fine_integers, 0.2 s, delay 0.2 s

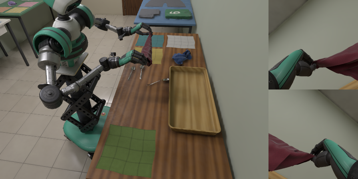R 537 -177 1131, 90 7 -42, 42 3 91, 0, tips 14 45 122, 20 54 125, 4 53 123, -13 50 122, -28 52 109. L 538 181 1129, 90 -7 -42, -42 4 -91, 0, tips 18 -51 120, 16 -61 126, 5 -47 122, -13 -49 122, -27 -51 110. Base. Camera 626 -1031 1680, -13 74 -66, 99 15 -3
53694,-17742,113067,14773,15922,10157,0,1428,4541,12178,2041,5434,12462,352,5294,12333,-1265,5047,12202,-2795,5227,10939,53811,18076,112936,-14658,16010,-10102,0,1834,-5143,12021,1575,-6073,12647,456,-4744,12222,-1261,-4889,12159,-2706,-5134,10955,0,0,0

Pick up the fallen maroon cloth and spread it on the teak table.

53721,-18626,113048,14775,15927,10152,0,1812,6472,11195,1977,4060,11875,400,4888,12142,-1266,5042,12203,-2782,5268,10940,53864,18940,112911,-14662,16011,-10109,49,1892,-7028,10908,1925,-3801,11709,438,-4526,12104,-1262,-4890,12161,-2703,-5134,10956,-2,0,0
